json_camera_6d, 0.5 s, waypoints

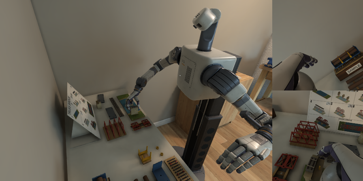R -19 142 1129, 17 98 1, -96 17 -23, 51, tips 15 13 124, 24 78 125, 6 78 125, -10 43 56, -22 41 51. L 308 243 479, -53 82 21, 74 33 59, 96, tips 15 12 123, 21 -106 124, 4 -106 125, -13 -107 122, -28 -104 102. Base. Camera 778, 1 -86 -51
{"right": {"position": [-0.019, 0.142, 1.129], "rotation": [0.230, -0.029, -0.973, -0.958, 0.171, -0.232], "gripper": 0.051, "thumb": [0.015, 0.013, 0.124], "index": [0.024, 0.078, 0.125], "middle": [0.006, 0.078, 0.125], "ring": [-0.010, 0.043, 0.056], "little": [-0.022, 0.041, 0.051]}, "left": {"position": [0.308, 0.243, 0.479], "rotation": [-0.416, -0.468, 0.780, 0.737, 0.329, 0.590], "gripper": 0.096, "thumb": [0.015, 0.012, 0.123], "index": [0.021, -0.106, 0.124], "middle": [0.004, -0.106, 0.125], "ring": [-0.013, -0.107, 0.122], "little": [-0.028, -0.104, 0.102]}, "base": [0.000, 0.000, 0.000]}

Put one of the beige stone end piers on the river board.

{"right": {"position": [0.001, 0.148, 1.140], "rotation": [0.338, -0.114, -0.934, -0.910, 0.215, -0.356], "gripper": 0.036, "thumb": [0.017, 0.036, 0.120], "index": [0.023, 0.067, 0.124], "middle": [0.006, 0.068, 0.123], "ring": [-0.011, 0.043, 0.056], "little": [-0.021, 0.041, 0.051]}, "left": {"position": [0.309, 0.243, 0.479], "rotation": [-0.416, -0.468, 0.780, 0.737, 0.329, 0.590], "gripper": 0.096, "thumb": [0.015, 0.012, 0.123], "index": [0.021, -0.106, 0.124], "middle": [0.004, -0.106, 0.125], "ring": [-0.013, -0.107, 0.122], "little": [-0.028, -0.104, 0.102]}, "base": [0.000, 0.000, 0.000]}
